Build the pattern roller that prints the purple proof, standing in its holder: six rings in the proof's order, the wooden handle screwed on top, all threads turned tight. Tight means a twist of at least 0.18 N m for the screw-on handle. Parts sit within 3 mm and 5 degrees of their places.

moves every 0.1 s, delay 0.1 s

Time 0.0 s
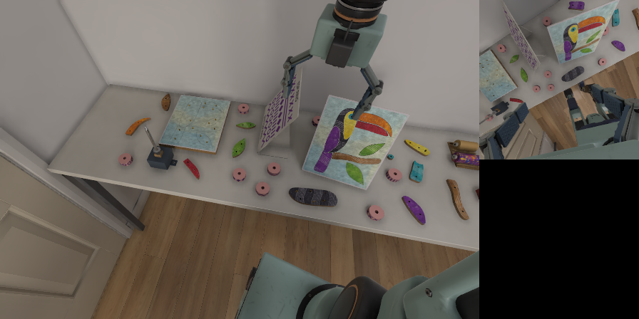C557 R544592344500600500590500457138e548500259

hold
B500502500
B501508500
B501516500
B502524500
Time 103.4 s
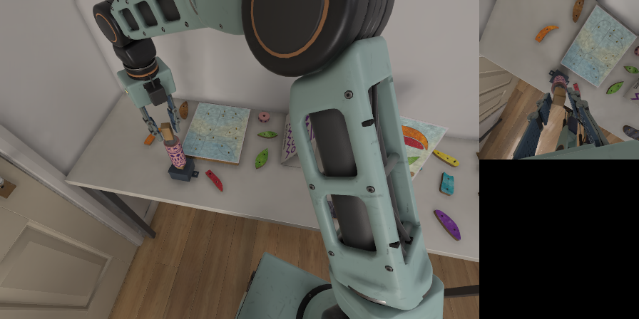C557 R452623354500600500574500568039e516524301

R500500500500444500500e512508513
R500500501500446500500
R501501501500446500500
R500500500500445500500
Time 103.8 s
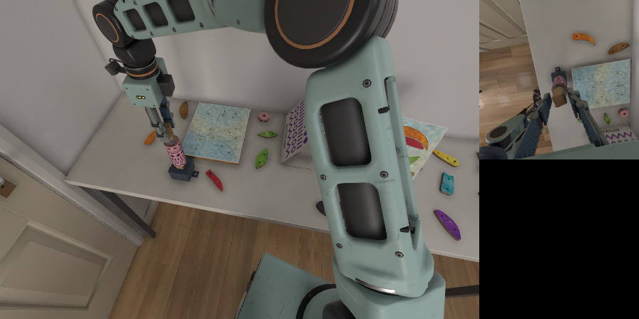C557 R452623354500600500509500600039e521527306

R500500499500445500500
R500500500500445500500
R500500500500446500500
R500500500500446500500
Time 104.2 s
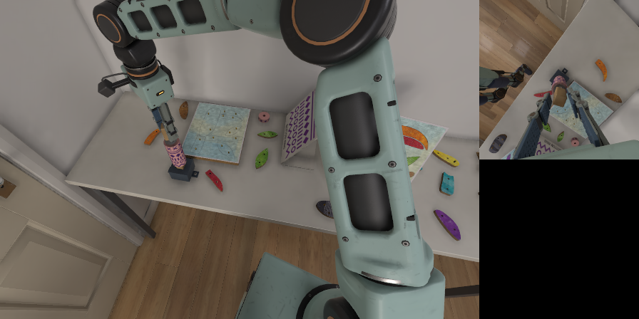C557 R452623354501600500426500567039e525530310

R500500500500452500500
R500500500500462500500
R500500500500479500500
hold
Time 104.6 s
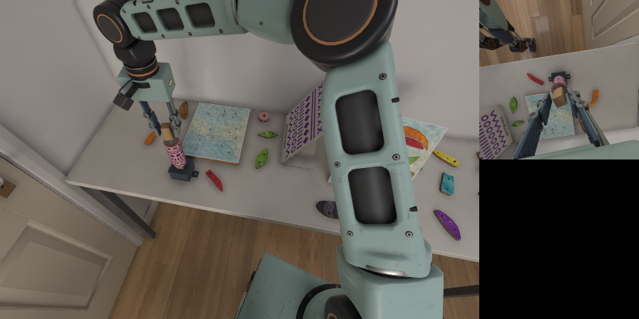C557 R452623354500600500400500502039e527534314

hold
R500500500500500500477
hold
hold
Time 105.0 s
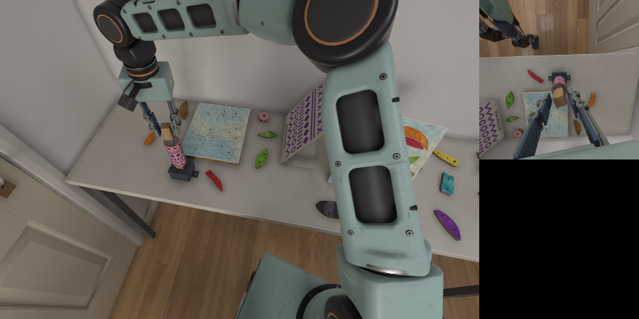C557 R452623354500600500400500496039e528534314

hold
hold
hold
R500500500501503500500
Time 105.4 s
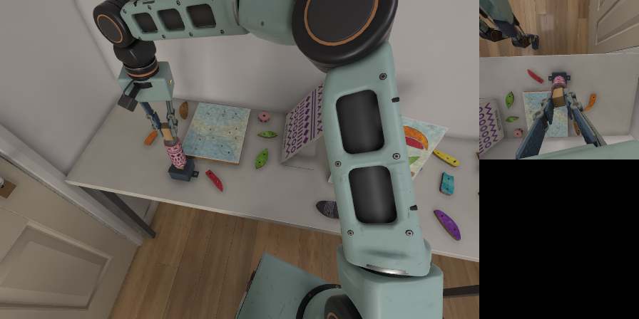C557 R452623354500600500400500496023e528534314

R500500500500515500500
R500500500500530500500
R500500500500543500500e495494494
R500500500500551500500
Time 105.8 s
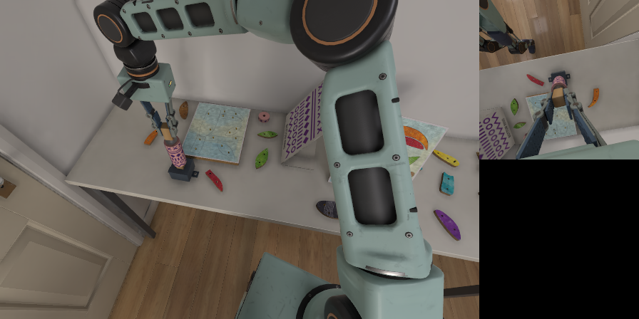C557 R452623354500600500402500519023e527533312

R500500500500555500500
R500501500500555500500
R500501500500555499500
R500501500500555499500
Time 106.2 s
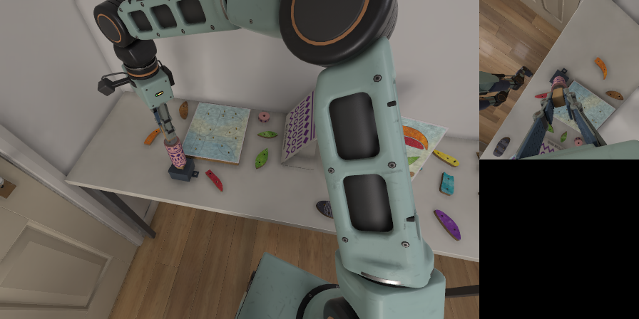C557 R452623354500600500437500578023e523529309

R500501500500556500500
R501501500500555500500
R500501500499555500500
R500501500499555499500
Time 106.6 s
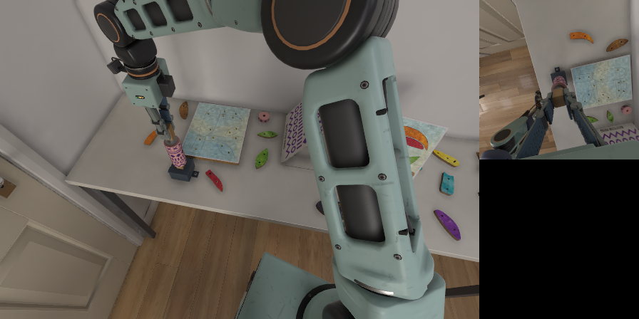C557 R452623355500600500526500597023e519526304

R500501499500555499500
R500501499500554500500e493496493
R500501500500555500500
R500501500499555500500
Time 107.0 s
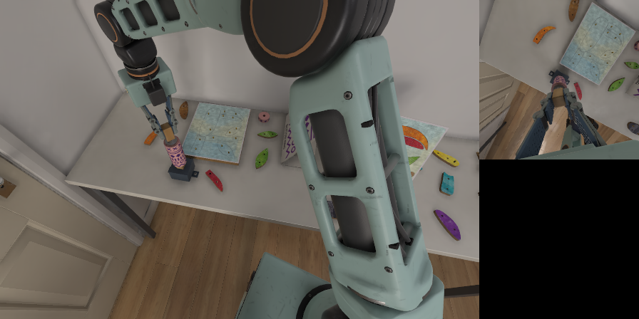C557 R452623354500600500584500555023e515524300

R500501500499555500500
R500501499500555499500
R500501499500554499500
R500501500499554500500
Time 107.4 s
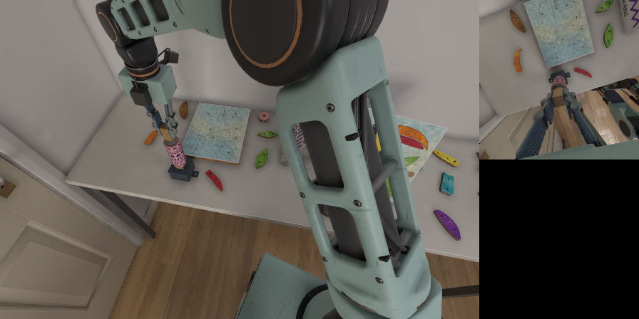C557 R452623354499600500594501465023e511522296

R500501500499556500500
R500501500500554500500
R500501500500547499500
R500501500500537500500
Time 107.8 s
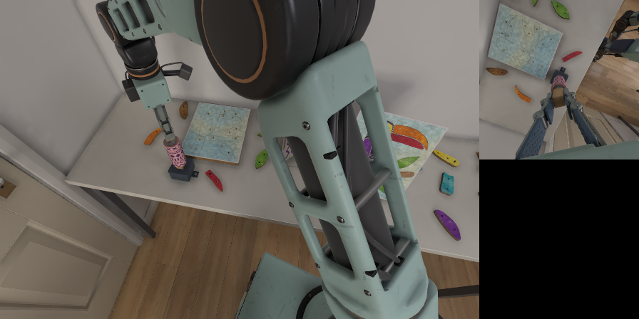C557 R452623354499600500547500412023e507521292

R500501500500522500500
hold
hold
hold
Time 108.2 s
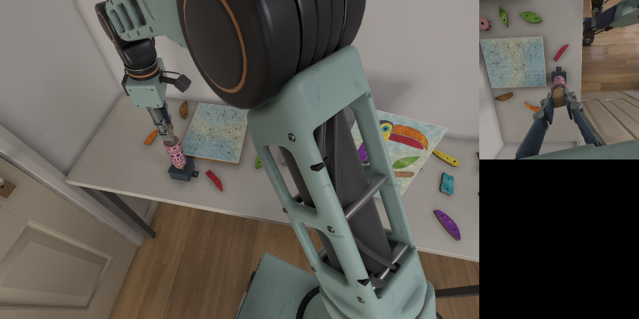C557 R452623354499600501503501400023e505521291

R500501500500500500516
hold
hold
hold
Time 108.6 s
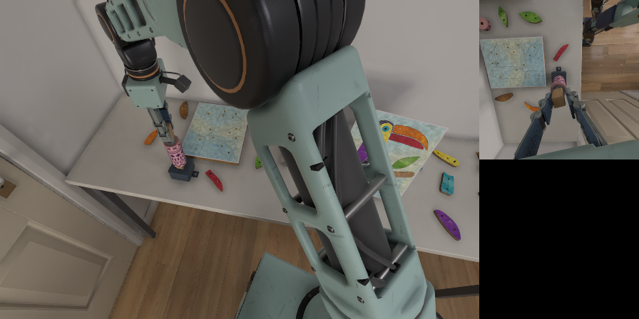C557 R452623354499600500503501400037e505521291

R501500500500492500500
R500500500500479500500
R500500501500467500500
R500500500500457500500
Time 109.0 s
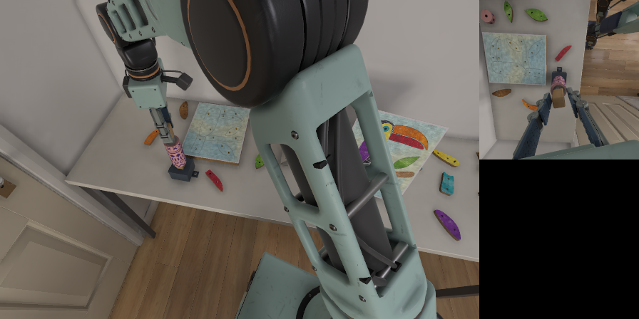C557 R452623354499600500518501402039e506521291

R500500500500451500500
R500500500500450500500
R500500500500450500500
R500499500500450500500
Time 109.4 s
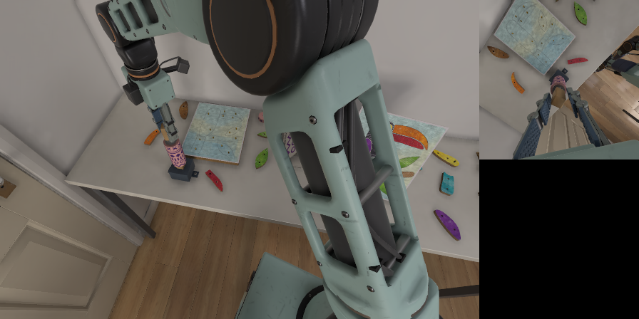C557 R452623354500600500577500436039e509522295

R500499500500451500500
R500500500500451500500
R500501500500450500500e511504511
R500500500500450500500
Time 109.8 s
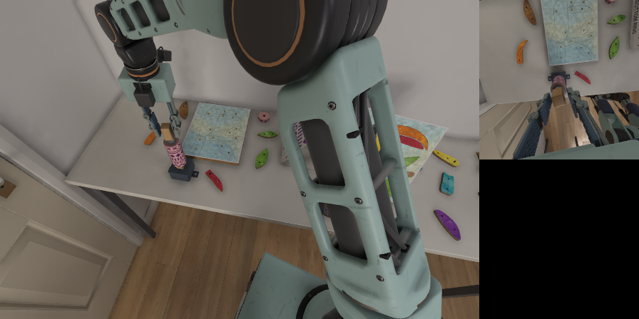C557 R452623354500600500600500496039e513523298

R500500501500451500500
R499500500500450500500
R500500500500450500500
R501500500500450500500
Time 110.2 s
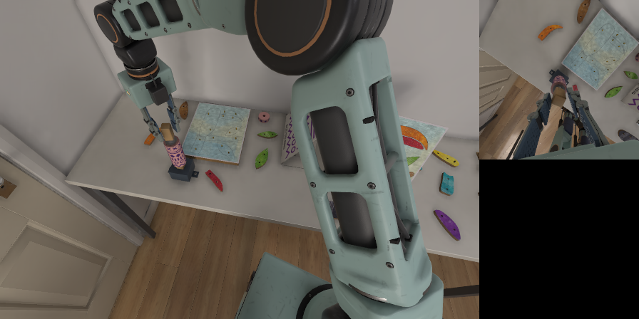C557 R452623354501600499569500573039e517525302

R500500500500454501500
R499500500500461500500
R500500500500474500500
R500500500500488500500
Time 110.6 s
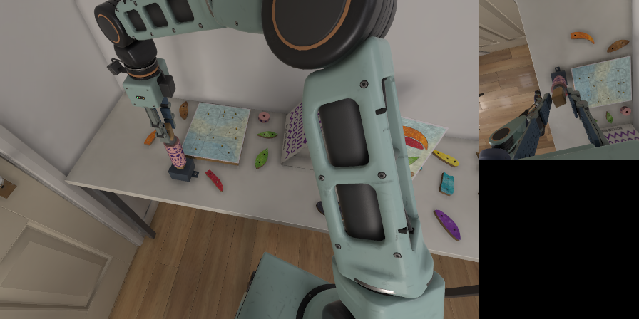C557 R452623355500600500513500599039e520527306

hold
hold
R499500499500501500477
hold
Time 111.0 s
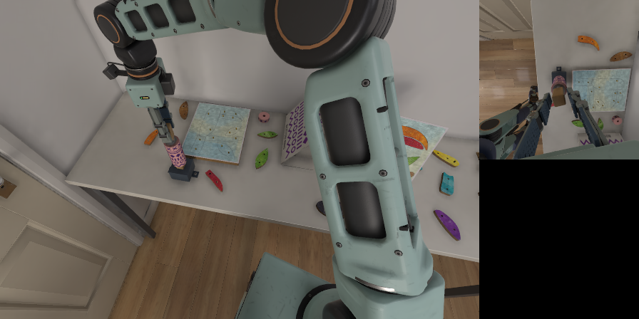C557 R452623355501600500496500600039e520527306

R500500500
hold
hold
hold
